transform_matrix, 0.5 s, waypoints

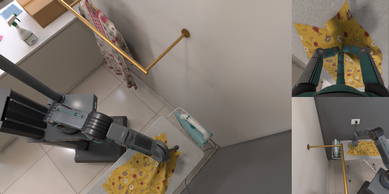R 627 -207 943, 12 -5 -99, -21 -98 2, 3, tips 0 -4 143, 10 7 142, -10 7 142. Camera 603 -252 2085, -6 35 -94, 100 -1 -7
matrix: 0.971 -0.206 0.120 0.627 -0.202 -0.978 -0.048 -0.207 0.128 0.023 -0.992 0.943; gripper: 0.003; thumb: 0.000 -0.004 0.143; index: 0.010 0.007 0.142; middle: -0.010 0.007 0.142

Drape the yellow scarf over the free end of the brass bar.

matrix: 0.886 -0.246 0.393 0.603 -0.194 -0.967 -0.167 -0.179 0.421 0.071 -0.904 1.082; gripper: 0.000; thumb: 0.000 0.006 0.138; index: 0.000 0.000 0.136; middle: 0.000 0.000 0.137
